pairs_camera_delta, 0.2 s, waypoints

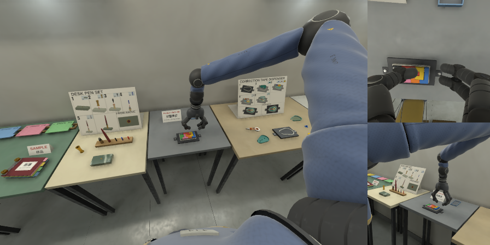R 72 38 848, 0 73 69, 99 -12 12, 47, tips 0 -35 161, 15 34 163, -15 34 162. Camera 1444, 0 -73 -68

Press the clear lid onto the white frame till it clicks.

position x=+0 y=-47 z=+34 rotation rx=-0.1 ry=+0.1 rz=+0.0 grip=+6 thumb thumb_x=+0 thumb_y=-3 thumb_z=+0 index index_x=+0 index_y=+3 index_z=+1 middle middle_x=+0 middle_y=+3 middle_z=+1
